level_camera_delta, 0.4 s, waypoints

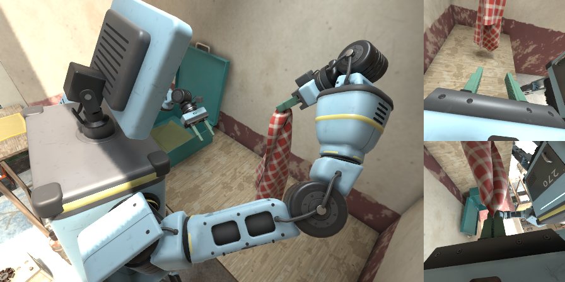R 204 339 530, -52 76 39, -64 -5 -76, 2. L -11 618 725, 53 51 -67, -78 0 -62, 49. Base. Camera 924, 1 66 75, 100 -2 0

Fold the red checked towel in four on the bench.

R502500500517475488498 L510518494502503501497 B500500500
